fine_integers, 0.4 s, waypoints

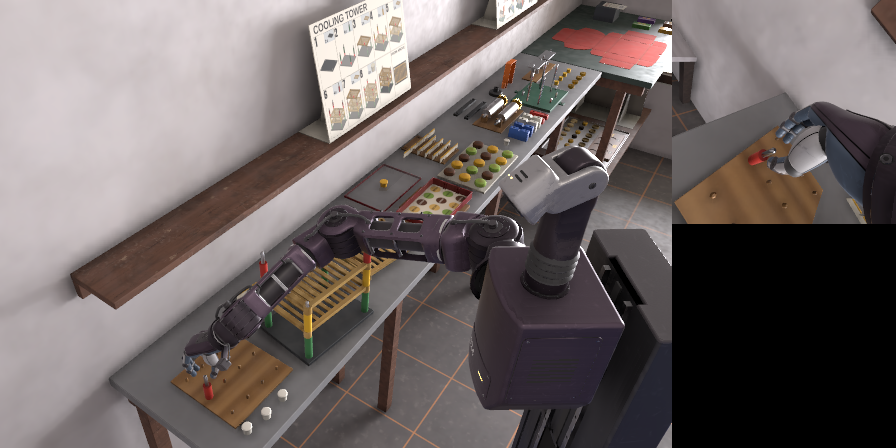R 625 -177 92, 0 0 -100, 95 -30 0, 28, tips 12 19 105, 20 60 106, 6 60 105, -8 34 56, -18 33 50. Base. Camera 374 610 1090, -2 -79 -61, -100 2 1
62529,-17707,9150,-25340,-18543,-30,2800,1240,1927,10481,2035,5978,10572,555,5997,10549,-838,3368,5558,-1791,3294,5019,0,0,0

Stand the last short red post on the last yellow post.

62574,-17529,3779,-25342,-18544,-21,2754,1252,1911,10483,2033,5983,10570,552,6002,10546,-845,3381,5500,-1772,3295,5031,0,0,0
